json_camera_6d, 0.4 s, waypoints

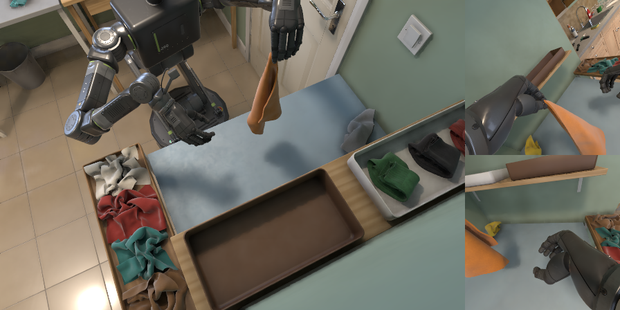R -77 -86 913, 68 10 72, 28 88 -39, 34, tips 15 22 124, 21 71 125, 4 71 125, -13 72 122, -28 74 110. L 109 -253 733, 0 71 71, 9 -70 71, 0, tips 13 -47 124, 17 -59 127, 4 -49 125, -12 -47 121, -28 -49 109. Base. Camera 1043, -3 -40 -92
{"right": {"position": [-0.077, -0.086, 0.913], "rotation": [0.674, -0.469, -0.571, 0.278, 0.877, -0.391], "gripper": 0.034, "thumb": [0.015, 0.022, 0.124], "index": [0.021, 0.071, 0.125], "middle": [0.004, 0.071, 0.125], "ring": [-0.013, 0.072, 0.122], "little": [-0.028, 0.074, 0.110]}, "left": {"position": [0.109, -0.253, 0.733], "rotation": [-0.996, -0.064, 0.062, 0.089, -0.703, 0.706], "gripper": 0.000, "thumb": [0.013, -0.047, 0.124], "index": [0.017, -0.059, 0.127], "middle": [0.004, -0.049, 0.125], "ring": [-0.012, -0.047, 0.121], "little": [-0.028, -0.049, 0.109]}, "base": [0.000, 0.000, 0.000]}

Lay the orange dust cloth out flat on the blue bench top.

{"right": {"position": [-0.053, -0.097, 0.904], "rotation": [0.592, -0.456, -0.664, 0.240, 0.887, -0.395], "gripper": 0.033, "thumb": [0.015, 0.022, 0.124], "index": [0.021, 0.071, 0.125], "middle": [0.004, 0.071, 0.125], "ring": [-0.012, 0.072, 0.122], "little": [-0.028, 0.074, 0.110]}, "left": {"position": [0.105, -0.258, 0.731], "rotation": [-0.985, -0.144, 0.091, 0.167, -0.707, 0.688], "gripper": 0.000, "thumb": [0.019, -0.078, 0.109], "index": [0.019, -0.038, 0.119], "middle": [0.005, -0.043, 0.121], "ring": [-0.012, -0.048, 0.122], "little": [-0.028, -0.050, 0.109]}, "base": [0.000, 0.000, 0.000]}
